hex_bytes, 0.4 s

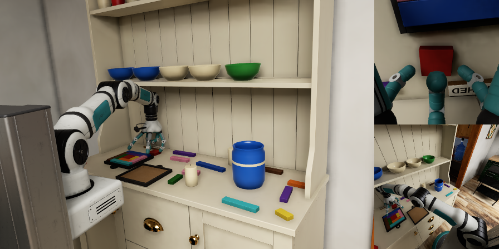R -203 459 1469, -4 100 -4, 9 5 99, 105, tips 0 -119 127, 112 -37 129, 24 33 147, 13 -17 93, -39 -13 147. Base. Camera 489, -1 23 97, 100 6 0

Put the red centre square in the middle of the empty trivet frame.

7FF7E987A7EC7F381D569800800800800800800800800800800800800800800800800800800
